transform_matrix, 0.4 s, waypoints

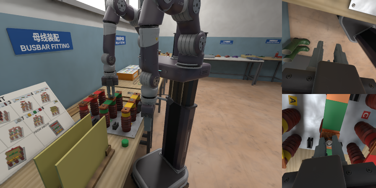R 373 -113 1019, 0 0 -100, 90 -43 0, 16. L 324 227 983, 0 0 -100, -70 -72 0, 27. Base. Camera 618 631 1351, -49 -78 -39, -85 53 1
right matrix: 0.428 0.904 -0.003 0.373 0.904 -0.428 0.000 -0.113 -0.001 -0.002 -1.000 1.019; gripper: 0.016
left matrix: 0.717 -0.697 -0.001 0.324 -0.697 -0.717 0.005 0.227 -0.004 -0.003 -1.000 0.983; gripper: 0.027
base: 0.000 0.000 0.000

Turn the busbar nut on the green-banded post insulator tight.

right matrix: 0.983 0.181 -0.003 0.373 0.181 -0.983 0.001 -0.114 -0.003 -0.001 -1.000 1.020; gripper: 0.009
left matrix: 0.718 -0.696 0.015 0.324 -0.696 -0.718 -0.002 0.227 0.012 -0.009 -1.000 0.983
